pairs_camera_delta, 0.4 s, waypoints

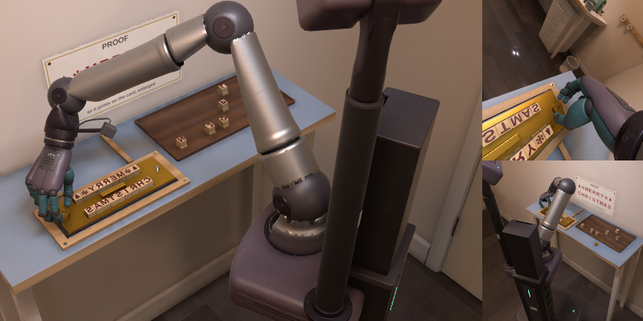R -372 101 1342, -2 75 66, -31 63 -71, 28, tips 15 25 124, 24 68 125, 6 68 125, -10 40 66, -21 39 60. Base. Camera 1013, 2 -75 -66

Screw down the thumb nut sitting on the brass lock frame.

position x=+1 y=+6 z=+6 rotation rx=+0.3 ry=-23.7 rz=-21.6 grip=+1 thumb thumb_x=+0 thumb_y=+0 thumb_z=+0 index index_x=+0 index_y=+0 index_z=+0 middle middle_x=+0 middle_y=+0 middle_z=+0 ring ring_x=+0 ring_y=+0 ring_z=+0 little little_x=+0 little_y=+0 little_z=+0 | base forward=+0 left=+0 turn_left=+0.0
